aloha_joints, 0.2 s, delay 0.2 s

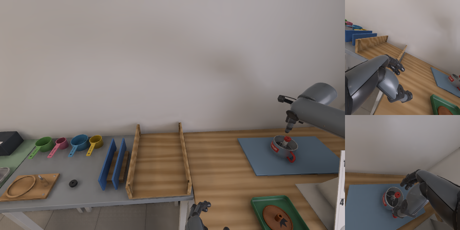R joints 70 70 -77 76 61 -57 66, 724 -443 210, 1 1 -100, 85 -53 0, 63, tips 17 7 123, 27 86 125, 6 87 124, -13 40 67. L joints 6 21 -83 115 -57 -81 152, 356 -98 114, 57 -65 -50, -75 -66 1, 62, tips 17 -8 123, 27 -86 125, 6 -86 124, -13 -40 67. Torso joints 720. Base. Camera 137 9 650, 81 8 -59, 10 -99 0
[0.105, 0.368, -1.447, 2.008, -0.989, -1.418, 2.654, 0.64, 0.017, -0.008, 0.123, 0.027, -0.086, 0.125, 0.006, -0.086, 0.124, -0.013, -0.040, 0.067, 1.218, 1.225, -1.345, 1.328, 1.069, -1.001, 1.147, 0.65, 0.017, 0.007, 0.123, 0.027, 0.086, 0.125, 0.006, 0.087, 0.124, -0.013, 0.040, 0.067, 0.720, 0.000, 0.000, 0.000]

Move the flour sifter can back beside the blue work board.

[0.105, 0.368, -1.447, 2.008, -0.989, -1.418, 2.654, 0.65, 0.017, -0.008, 0.123, 0.028, -0.086, 0.125, 0.006, -0.086, 0.124, -0.013, -0.040, 0.067, 1.217, 1.221, -1.345, 1.322, 1.069, -0.998, 1.145, 0.65, 0.017, 0.007, 0.123, 0.027, 0.086, 0.125, 0.006, 0.086, 0.124, -0.013, 0.041, 0.066, 0.720, 0.000, 0.000, 0.000]
